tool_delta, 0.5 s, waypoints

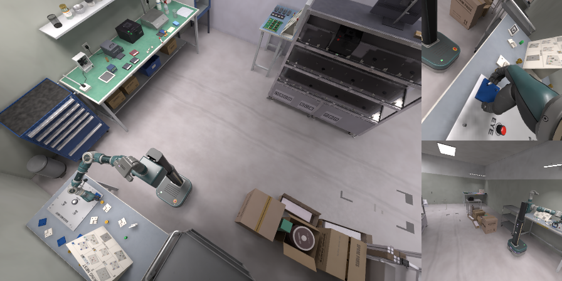R -1067 1706 201, -2 100 -1, 86 1 -51, 53, tips 15 11 124, 24 79 125, 6 79 125, -10 42 56, -22 42 50. Base. Camera 2585, 1 91 42, 100 -1 0

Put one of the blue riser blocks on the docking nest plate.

R501500500500500500507t500496500i500504500m500504500r500499500l500500500 B500500500
